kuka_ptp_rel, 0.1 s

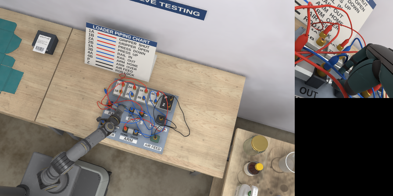R joints 53 23 23 107 93 10 -107, 549 -232 65, 32 -2 -95, 91 -27 31, 5, tips 13 26 104, 13 52 105, 5 37 63. Torso joints 494. Base. Camera 107 -496 1957, 28 7 -96, 30 -95 2

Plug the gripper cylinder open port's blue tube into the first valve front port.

PTP_REL {A1 0.01, A2 0.00, A3 0.01, A4 0.00, A5 0.08, A6 0.00, A7 -0.08}
GRIP(0.9)
SET_thumb({thumb_x 0.0, thumb_y 3.0, thumb_z 0.0})
SET_index({index_x 0.9, index_y -3.7, index_z 0.3})
